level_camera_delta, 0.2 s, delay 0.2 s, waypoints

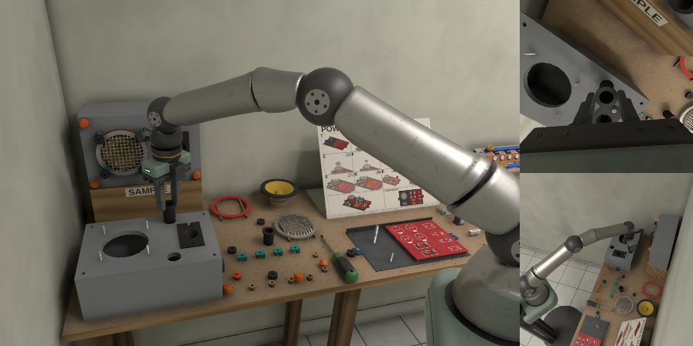R -205 492 811, -5 100 3, 57 0 82, 37. Base. Camera 670, 2 45 89, 100 -4 0

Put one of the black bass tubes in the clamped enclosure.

R500521500500500499490 B500500500
